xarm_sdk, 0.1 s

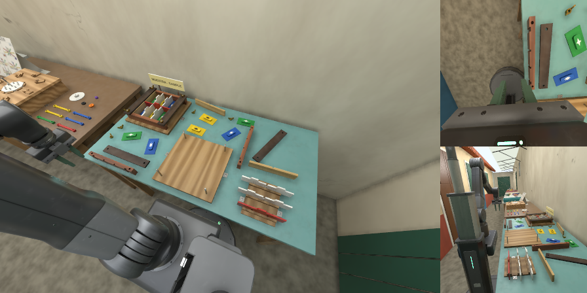R 486 -119 201, -1 1 -100, 0 -100 -1, 32. Base. Head -68 56. Camera -143 -66 710, 21 -52 -83, -93 -37 0
arm.set_servo_cartesian([486.1, -119.1, 200.8, -179.6, 0.5, 0.0])
arm.set_gripper_position(243)
base.move(0.0, 0.0, 0.0)
head.move(-68.3, 56.1)

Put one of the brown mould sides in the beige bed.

arm.set_servo_cartesian([496.6, -154.3, 150.1, -180.0, 0.3, 0.0])
head.move(-68.3, 56.0)
